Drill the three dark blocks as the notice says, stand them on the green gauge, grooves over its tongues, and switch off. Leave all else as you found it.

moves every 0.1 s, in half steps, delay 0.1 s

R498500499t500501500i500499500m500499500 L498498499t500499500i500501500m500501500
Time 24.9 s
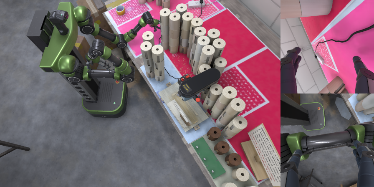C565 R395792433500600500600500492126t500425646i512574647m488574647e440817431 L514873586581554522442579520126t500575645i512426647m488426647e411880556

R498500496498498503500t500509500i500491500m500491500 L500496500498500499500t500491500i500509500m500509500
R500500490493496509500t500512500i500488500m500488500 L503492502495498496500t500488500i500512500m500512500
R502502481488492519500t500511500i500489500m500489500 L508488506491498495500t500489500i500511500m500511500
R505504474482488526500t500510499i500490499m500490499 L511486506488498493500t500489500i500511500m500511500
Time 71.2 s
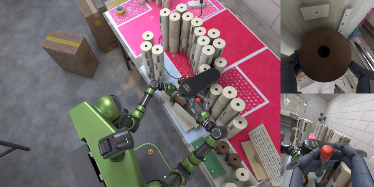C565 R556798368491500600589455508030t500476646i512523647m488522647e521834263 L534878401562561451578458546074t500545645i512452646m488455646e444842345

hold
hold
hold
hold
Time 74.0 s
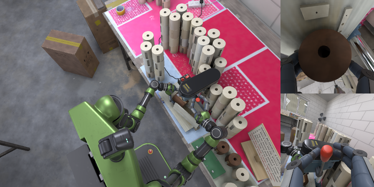C565 R556798368491500600589455508030t500476646i512523647m488522647e521834263 L534878401562561451578458546074t500545645i512452646m488455646e444842345

hold
hold
hold
hold
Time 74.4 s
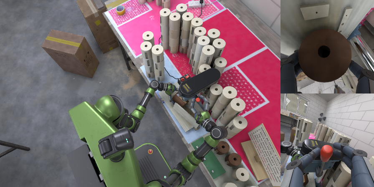C565 R556798368491500600589455508030t500476646i512523647m488522647e521834263 L534878401562561451578458546074t500545645i512452646m488455646e444842345

hold
hold
hold
Rt500496500i500504500m500505500
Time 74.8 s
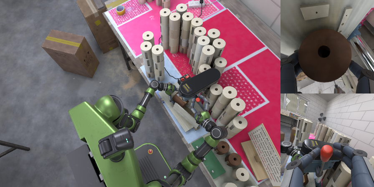C565 R556798368491500600589455508030t500476646i512523647m488522647e521834263 L534878401562561451578458546074t500545645i512452646m488455646e444842345

Rt500495500i500505500
Rm500505500
hold
hold
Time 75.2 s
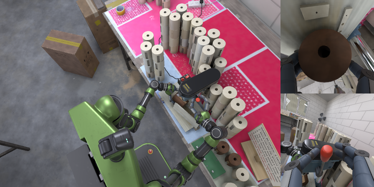C565 R556798368491500600589455508039t500471646i512527647m488527647e521834263 L534878401562561451578458546074t500545645i512452646m488455646e444842345

hold
R499498492
R501498473
R503500451499500502500
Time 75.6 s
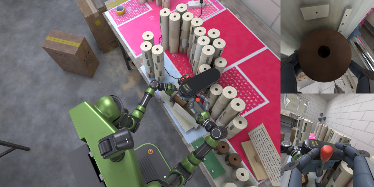C565 R556798368491500600589455508040t500471646i512528647m488528647e521834263 L534878401562561451578458546074t500545645i512452646m488455646e444842345

R503508431496504505500
R502518423493508512500
R500534426488514521500
R498546432483518528500
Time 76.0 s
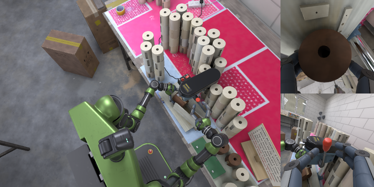C565 R556800357494502600591459506040t500471646i512528647m488528647e519837257 L534878401562561451578458546074t500545645i512452646m488455646e444842345

R497556439481522531500
R496558443480522532500
R495562445481524534500
R493568444481524534500
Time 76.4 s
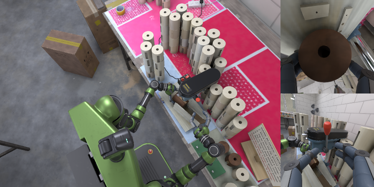C565 R556810346505514599597477498040t500471646i512528647m488528647e510841249 L534878401562561451578458546074t500545645i512452646m488455646e444842345

R486578443480524532500
R481588444478522531500
R472600452477518525500
R464610462480516520500
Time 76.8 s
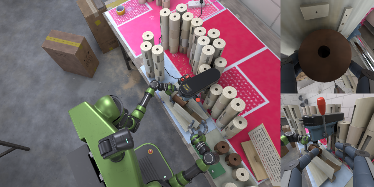C565 R554825337515528595599495486040t500471646i512528647m488528647e498843240 L534878401562561451578458546074t500545645i512452646m488455646e444842345

R458608472484510510500
R458600479486506504500
R463580486490504503500
R473560489493502502500
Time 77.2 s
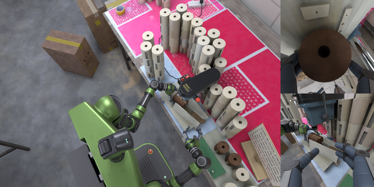C565 R548843332519538591598500480040t500471646i512528647m488528647e486843232 L534878401562561451578458546074t500545645i512452646m488455646e444842345

R485534493
R492514497497500500500
hold
hold
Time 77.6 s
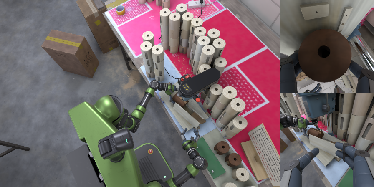C565 R545850332519540589598500479040t500471646i512528647m488528647e482843229 L534878401562561451578458546074t500545645i512452646m488455646e444842345

hold
hold
hold
R498498499
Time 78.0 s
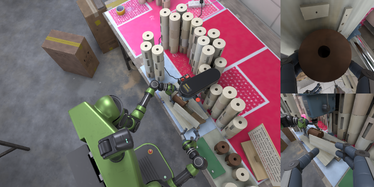C565 R545850332519541589598500479040t500471646i512528647m488528647e482843229 L534878401562561451578458546074t500545645i512452646m488455646e444842345

hold
hold
hold
R498500499
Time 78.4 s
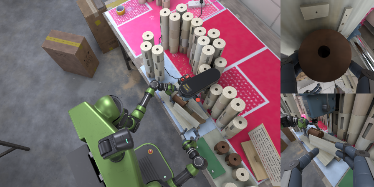C565 R545849332519541589598500479040t500471646i512528647m488528647e482843229 L534878401562561451578458546074t500545645i512452646m488455646e444842345

hold
hold
hold
hold
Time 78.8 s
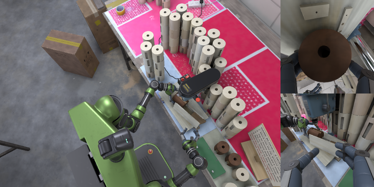C565 R545850332519541589598500479040t500471646i512528647m488528647e482843229 L534878401562561451578458546074t500545645i512452646m488455646e444842345

hold
hold
hold
hold
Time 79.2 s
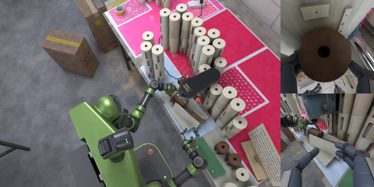C565 R545850332519541589598500479040t500471646i512528647m488528647e482843229 L534878401562561451578458546074t500545645i512452646m488455646e444842345

hold
hold
hold
hold
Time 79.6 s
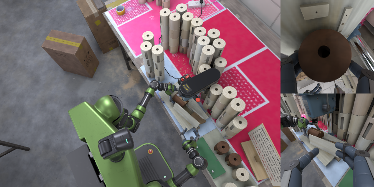C565 R545850332519541589598500479040t500471646i512528647m488528647e482843229 L534878401562561451578458546074t500545645i512452646m488455646e444842345

hold
hold
hold
hold
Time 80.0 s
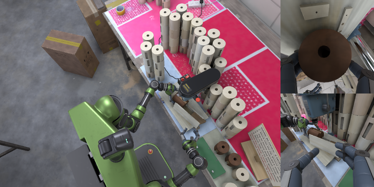C565 R545850332519541589598500479040t500471646i512528647m488528647e482843229 L534878401562561451578458546074t500545645i512452646m488455646e444842345

hold
hold
hold
hold
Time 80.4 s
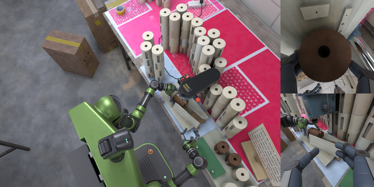C565 R545850332519541589598500479040t500471646i512528647m488528647e482843229 L534878401562561451578458546074t500545645i512452646m488455646e444842345

hold
hold
hold
hold
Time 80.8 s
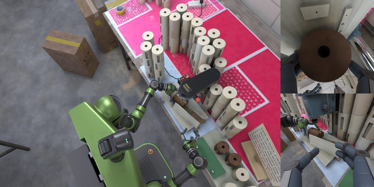C565 R545850332519541589598500479040t500471646i512528647m488528647e482843229 L534878401562561451578458546074t500545645i512452646m488455646e444842345

hold
hold
hold
hold
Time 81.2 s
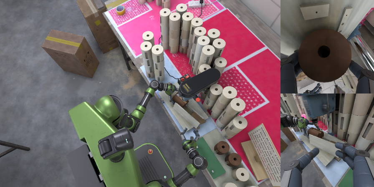C565 R545850332519541589598500479040t500471646i512528647m488528647e482843229 L534878401562561451578458546074t500545645i512452646m488455646e444842345

hold
hold
hold
hold
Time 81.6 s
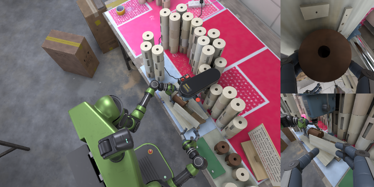C565 R545850332519541589598500479040t500471646i512528647m488528647e482843229 L534878401562561451578458546074t500545645i512452646m488455646e444842345

hold
hold
hold
hold
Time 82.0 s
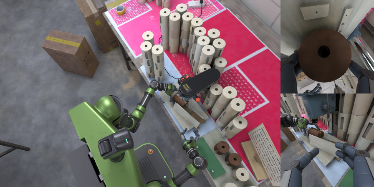C565 R545850332519541589598500479040t500471646i512528647m488528647e482843229 L534878401562561451578458546074t500545645i512452646m488455646e444842345

hold
hold
hold
hold
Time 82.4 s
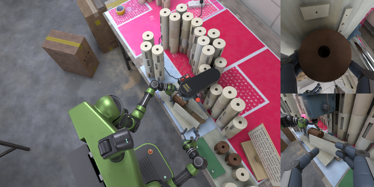C565 R545850332519541589598500479040t500471646i512528647m488528647e482843229 L534878401562561451578458546074t500545645i512452646m488455646e444842345

hold
hold
hold
hold
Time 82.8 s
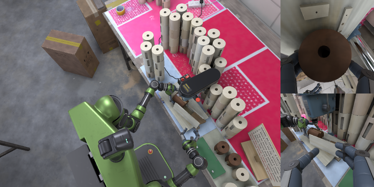C565 R545850332519541589598500479040t500471646i512528647m488528647e482843229 L534878401562561451578458546074t500545645i512452646m488455646e444842345

hold
hold
hold
hold
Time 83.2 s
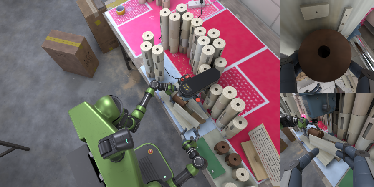C565 R545850332519541589598500479040t500471646i512528647m488528647e482843229 L534878401562561451578458546074t500545645i512452646m488455646e444842345

hold
hold
hold
hold
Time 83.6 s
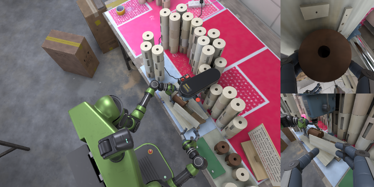C565 R545850332519541589598500479040t500471646i512528647m488528647e482843229 L534878401562561451578458546074t500545645i512452646m488455646e444842345

hold
hold
hold
hold
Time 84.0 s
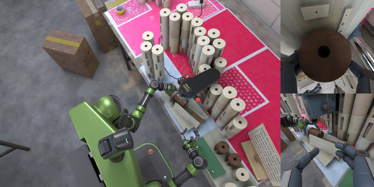C565 R545850332519541589598500479040t500471646i512528647m488528647e482843229 L534878401562561451578458546074t500545645i512452646m488455646e444842345

hold
hold
hold
hold
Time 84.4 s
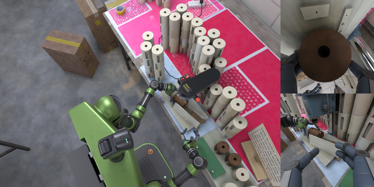C565 R545850332519541589598500479040t500471646i512528647m488528647e482843229 L534878401562561451578458546074t500545645i512452646m488455646e444842345

hold
hold
hold
hold
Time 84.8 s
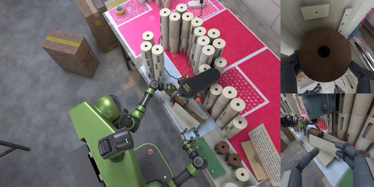C565 R545850332519541589598500479040t500471646i512528647m488528647e482843229 L534878401562561451578458546074t500545645i512452646m488455646e444842345

hold
hold
hold
hold
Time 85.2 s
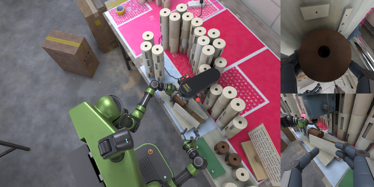C565 R545850332519541589598500479040t500471646i512528647m488528647e482843229 L534878401562561451578458546074t500545645i512452646m488455646e444842345

hold
hold
hold
R502502504496504505500t500493500i500508500m500507500 L489492511
